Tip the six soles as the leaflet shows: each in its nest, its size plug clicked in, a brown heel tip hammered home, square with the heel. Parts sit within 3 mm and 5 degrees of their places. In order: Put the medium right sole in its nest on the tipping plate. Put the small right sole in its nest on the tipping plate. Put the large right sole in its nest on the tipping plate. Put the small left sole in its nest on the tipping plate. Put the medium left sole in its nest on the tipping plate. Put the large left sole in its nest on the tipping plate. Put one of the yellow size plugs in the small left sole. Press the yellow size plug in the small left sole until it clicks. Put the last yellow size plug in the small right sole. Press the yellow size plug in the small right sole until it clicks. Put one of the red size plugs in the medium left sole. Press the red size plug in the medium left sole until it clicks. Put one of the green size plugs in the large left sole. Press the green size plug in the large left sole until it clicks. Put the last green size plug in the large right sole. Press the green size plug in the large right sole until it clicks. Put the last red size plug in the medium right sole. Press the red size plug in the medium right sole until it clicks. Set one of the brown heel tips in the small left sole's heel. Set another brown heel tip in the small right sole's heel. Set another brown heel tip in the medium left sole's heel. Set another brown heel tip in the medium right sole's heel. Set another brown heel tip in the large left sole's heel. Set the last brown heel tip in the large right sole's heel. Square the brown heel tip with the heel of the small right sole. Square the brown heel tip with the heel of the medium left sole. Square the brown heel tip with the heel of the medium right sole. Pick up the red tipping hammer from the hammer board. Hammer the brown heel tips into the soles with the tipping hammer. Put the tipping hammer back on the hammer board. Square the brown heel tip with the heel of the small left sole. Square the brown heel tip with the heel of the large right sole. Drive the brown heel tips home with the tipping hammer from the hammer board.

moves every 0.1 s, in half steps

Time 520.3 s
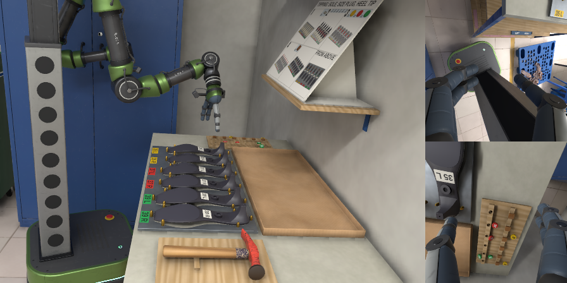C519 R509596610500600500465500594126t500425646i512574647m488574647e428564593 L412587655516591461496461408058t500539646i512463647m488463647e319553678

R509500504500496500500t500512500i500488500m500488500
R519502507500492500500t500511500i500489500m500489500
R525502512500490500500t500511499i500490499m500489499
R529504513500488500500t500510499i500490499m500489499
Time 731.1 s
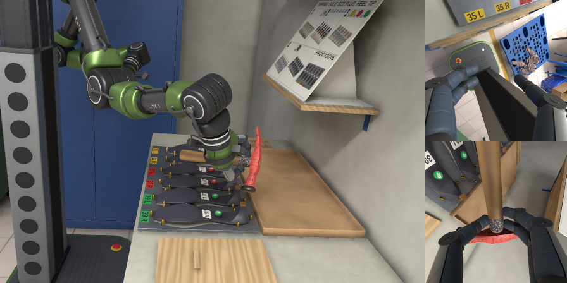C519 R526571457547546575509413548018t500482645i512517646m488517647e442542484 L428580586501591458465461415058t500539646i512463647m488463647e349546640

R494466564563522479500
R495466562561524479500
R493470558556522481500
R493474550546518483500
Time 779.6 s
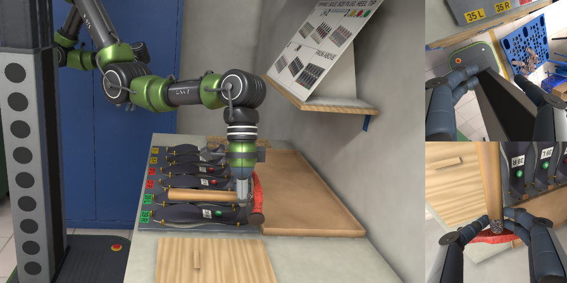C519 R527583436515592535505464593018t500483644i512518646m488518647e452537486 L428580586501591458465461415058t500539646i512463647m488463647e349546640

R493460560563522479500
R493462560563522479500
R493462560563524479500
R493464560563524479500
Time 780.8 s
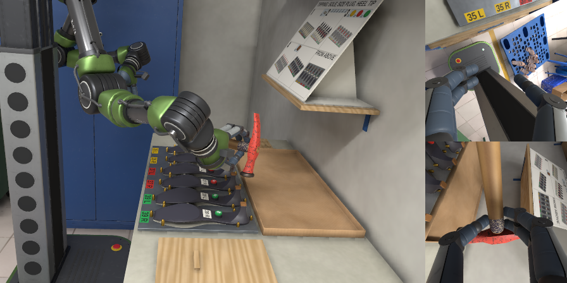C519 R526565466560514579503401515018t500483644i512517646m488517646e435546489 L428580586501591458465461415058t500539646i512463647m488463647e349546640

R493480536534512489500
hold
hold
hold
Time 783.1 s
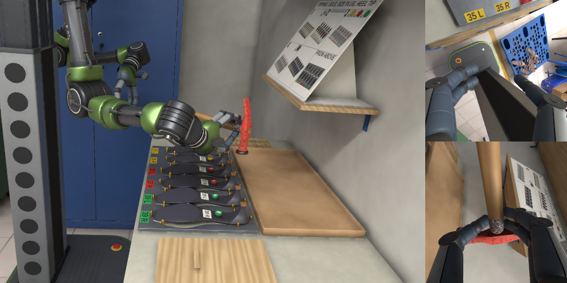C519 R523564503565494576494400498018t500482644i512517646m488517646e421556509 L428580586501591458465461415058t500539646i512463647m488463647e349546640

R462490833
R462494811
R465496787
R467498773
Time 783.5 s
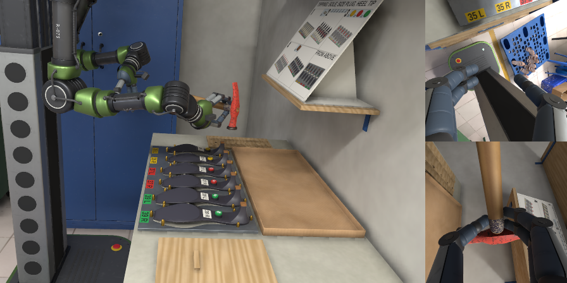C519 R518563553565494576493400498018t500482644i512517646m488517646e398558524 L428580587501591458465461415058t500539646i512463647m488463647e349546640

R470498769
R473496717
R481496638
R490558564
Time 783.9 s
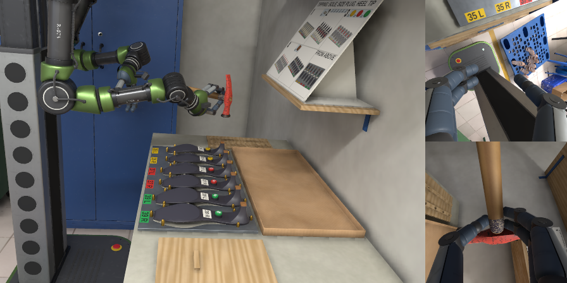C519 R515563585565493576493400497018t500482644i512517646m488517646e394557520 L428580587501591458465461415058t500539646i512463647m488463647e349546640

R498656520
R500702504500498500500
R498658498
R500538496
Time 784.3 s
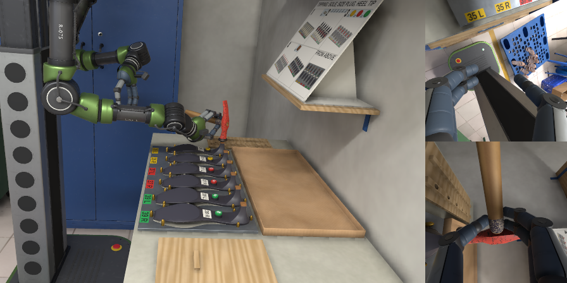C519 R515588587564492576492400496018t500483644i512517646m488517646e396558520 L428580587501591458465461415058t500539646i512463647m488463647e349546640

R500390500
R496312500
R498328498
R496398498
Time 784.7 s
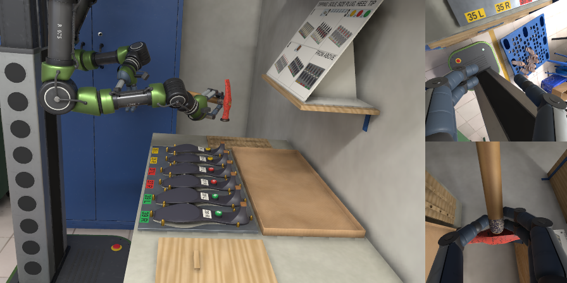C519 R514566587564494576493400497018t500482644i512517646m488517646e395557519 L428580587501591458465461415058t500539646i512463647m488463647e349546640

R498458498
hold
hold
R501500474496498500500
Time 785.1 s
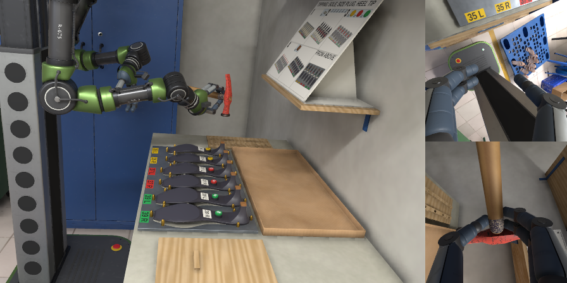C519 R515563587564493576493400497018t500482644i512517646m488517646e395557520 L428580587501591458465461415058t500539646i512463647m488463647e349546640

R503502444490496504500
R506506406482494506500
R509508380476492507500
R509512364472490509500
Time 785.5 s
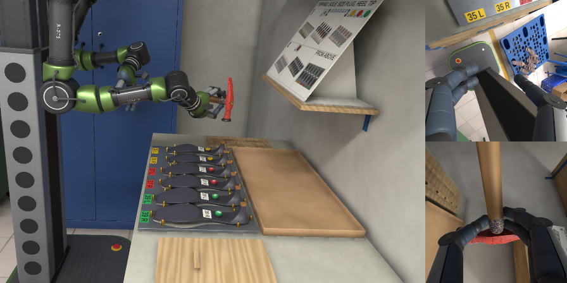C519 R516565572561503579496400507018t500482644i512517646m488517646e395557521 L428580587501591458465461415058t500539646i512463647m488463647e349546640

R509512358472488509500
R509512356470488509500
R511512354470490509500
R511512354470490509500
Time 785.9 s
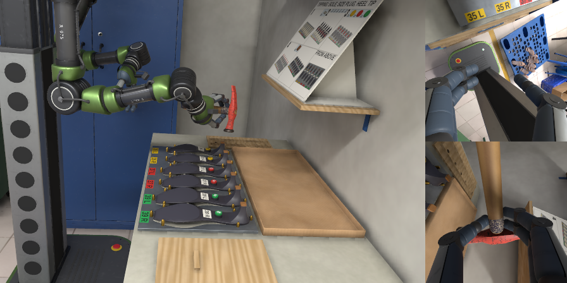C519 R518567549556519581500403523018t500482644i512517646m488517646e402558523 L428580587501591458465461415058t500539646i512463647m488463647e349546640

R509512354470490511500
R509512356470490511500
R509512354470490511500
R509512356470488509500
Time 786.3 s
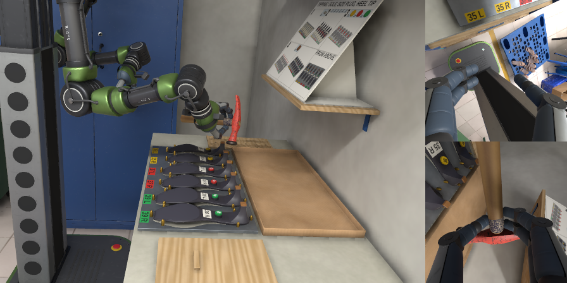C519 R519570526550535580504408538018t500482644i512517646m488517646e413557519 L428580587501591458465461415058t500539646i512463647m488463647e349546640

R509512356470488509500
R509512356470488511500
R509512356470490511500
R509512356470490511500
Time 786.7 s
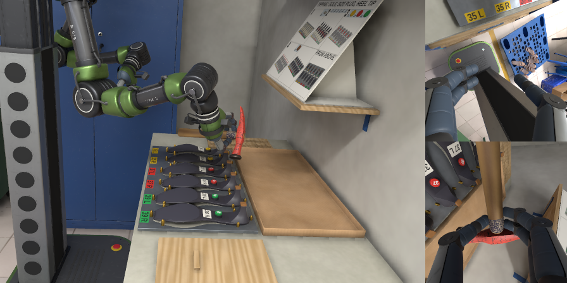C519 R521573503542550576506415553018t500482644i512517646m488517646e425555511 L428580587501591458465461415058t500539646i512463647m488463647e349546640

R509512356470490511500
R509512356468488511500
R509512358464488511500
R509514360460486511500
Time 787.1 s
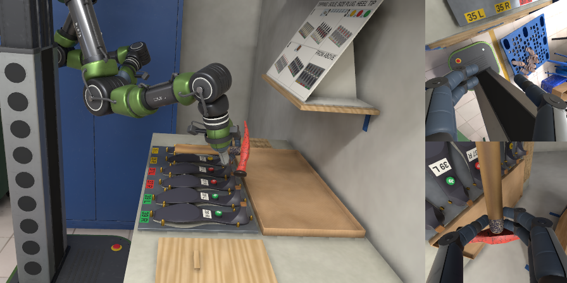C519 R523576480534565568507426567018t500482644i512517646m488517646e435550502 L428580587501591458465461415058t500539646i512463647m488463647e349546640

R511516360456486513500
R511518362452482517500
R511520362448480519500
R511522366442478519500
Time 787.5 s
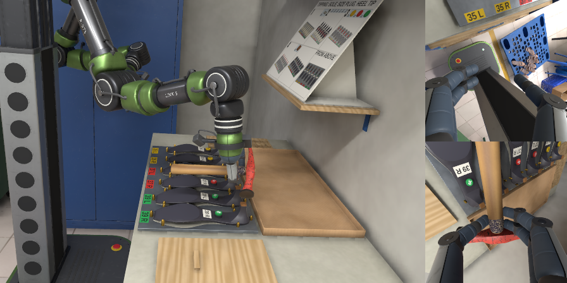C519 R525580460523580555505443582018t500482644i512517646m488517646e444544493 L428580586501591458465461415058t500539646i512463647m488463647e349546640

R511524372438478519500
R511526378435478520500
R511530384437478521500
R508542396442478519500
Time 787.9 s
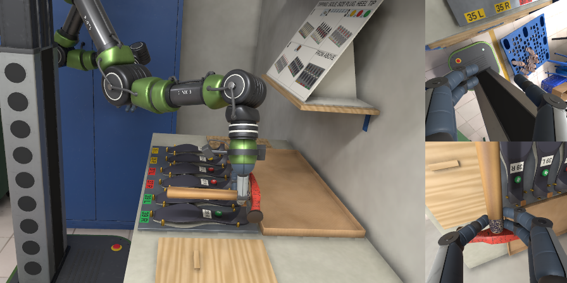C519 R526586437507597524498476597018t500482644i512517646m488517646e451539490 L428580586501591458465461415058t500539646i512463647m488463647e349546640

R508556410448480517500
R506572436462486511500
R503582460474490507500
R502586482
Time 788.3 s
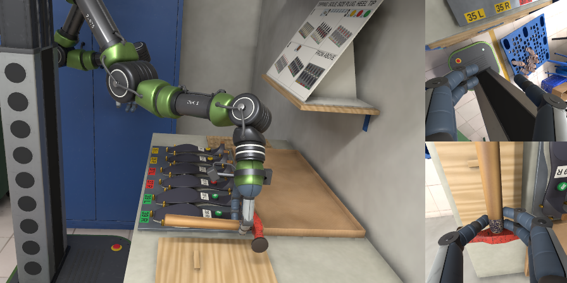C519 R527598426498600505491495599018t500482644i512517646m488517646e454536489 L428580586501591458465461415058t500539646i512463647m488463647e349546640

R500582494492498500500
R500568502
R498550502
R498534502
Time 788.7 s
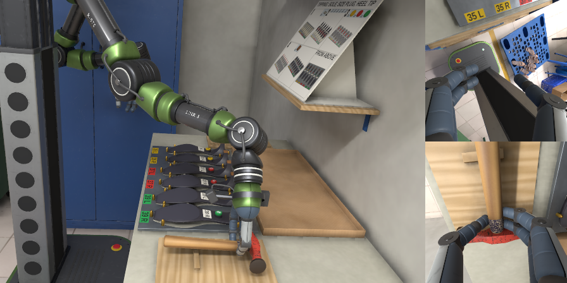C519 R527609425498600503491497600018t500482644i512517646m488517646e456535488 L428580586501591458465461415058t500539646i512463647m488463647e349546640

R498524502
R498514502t500524490m500477489
hold
hold
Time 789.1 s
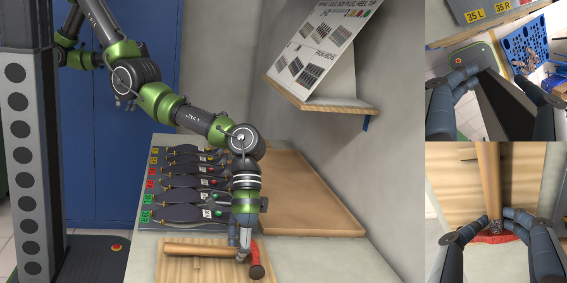C519 R527612425499600503491497600018t500482645i512517646m488517646e457534488 L428580586501591458465461415058t500539646i512463647m488463647e349546640

hold
R498498502t500519492i500485494m500483492
Rt500506498i500495498m500494498
Rt500499500i500501500m500501500
Rt500498500i500502500m500502500
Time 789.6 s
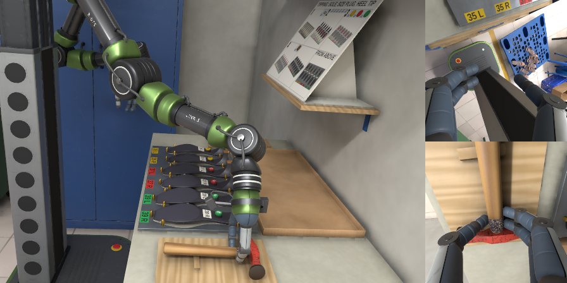C519 R528612425499600502491497600020t500481645i512518646m488518647e457534488 L428580587501591458465461415058t500539646i512463647m488463647e349546640

Rt500497500i500503500m500503500
Rt500496500i500503500m500503500
Rt500488500i500512500m500512500
Rt500488500i500512500m500512500
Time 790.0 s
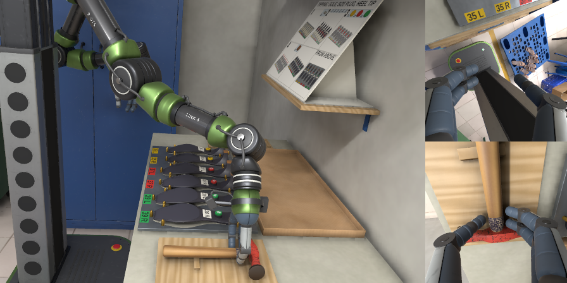C519 R528612425499600502491497600037t500472645i512526646m488526647e457534488 L428580587501591458465461415058t500539646i512463647m488463647e349546640

Rm500510500
hold
hold
hold
R498494502
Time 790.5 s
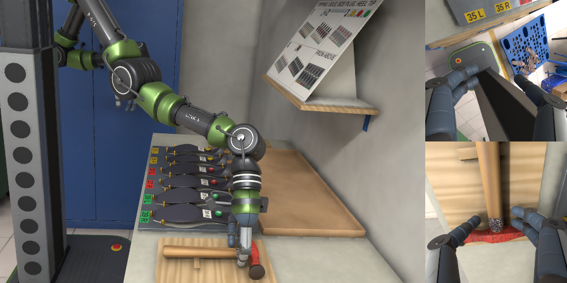C519 R528612425499600502491497600050t500466645i512532646m488533647e457534488 L428580587501591458465461415058t500539646i512463647m488463647e349546640

R498476502
R496452502
R492426502
R484408500
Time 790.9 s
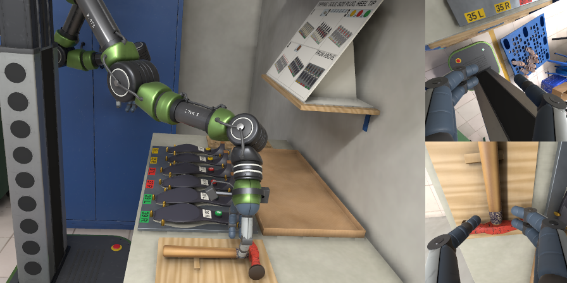C519 R527605425499600502491498600050t500466645i512532646m488533647e455536489 L428580586501591458465461415058t500539646i512463647m488463647e349546640

R464400499
R442400497
R420406496
R408412494
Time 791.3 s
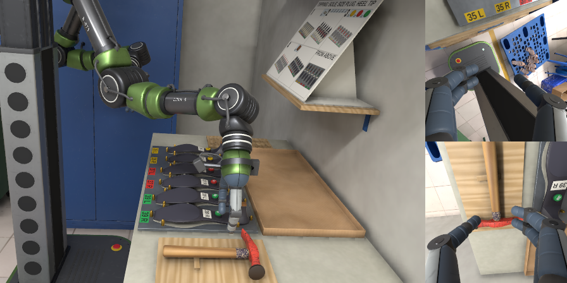C519 R518589424499600502491498600050t500466645i512532646m488533647e449541491 L428580587501591458465461415058t500539646i512463647m488463647e349546640

R404416494
R406420494
R418430494
R434446496
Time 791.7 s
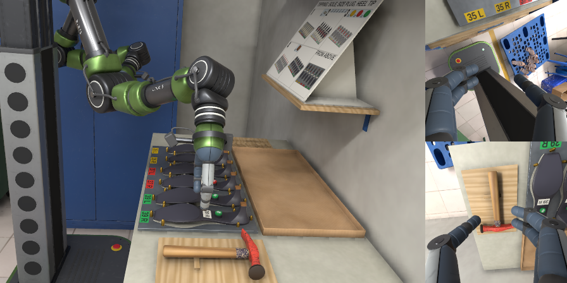C519 R504577423500600502491498600050t500466645i512532646m488533647e440546493 L428580587501591458465461415058t500539646i512463647m488463647e349546640

R460464499
R478482499
hold
hold
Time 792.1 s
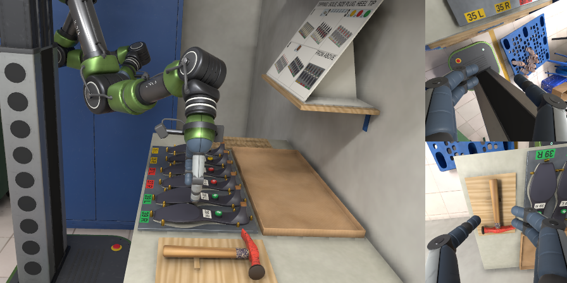C519 R501574423499600502491497600050t500466645i512532646m488533647e438547493 L428580587501591458465461415058t500539646i512463647m488463647e349546640

hold
hold
hold
hold
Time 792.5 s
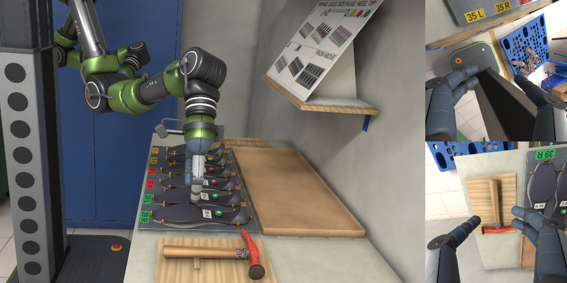C519 R501574423499600503491497600050t500466645i512532646m488533647e438547493 L428580587501591458465461415058t500539646i512463647m488463647e349546640

hold
hold
hold
hold
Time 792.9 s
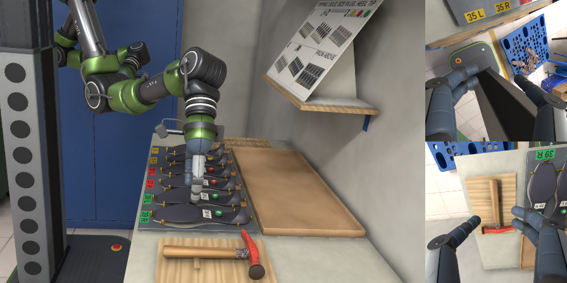C519 R501574423499600502491497600050t500466645i512532646m488533647e438547493 L428580587501591458465461415058t500539646i512463647m488463647e349546640

done
